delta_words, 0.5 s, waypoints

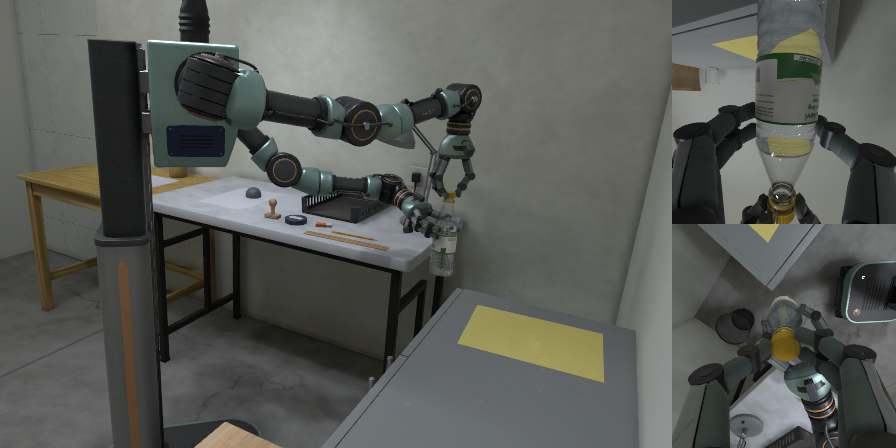R 311 289 1283, 0 100 0, -96 0 -27, 23, tips 0 -20 145, 12 18 146, -12 21 146. L 305 392 1285, 56 26 -79, 82 1 58, 51, tips 0 36 145, 12 -32 146, -12 -32 145. Camera 1342, 1 29 96, 100 -5 0

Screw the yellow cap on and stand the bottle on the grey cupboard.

R down 5 close 15t500507498i500494498m500493498 L left 1 close 15t500480495i500515496m500514497
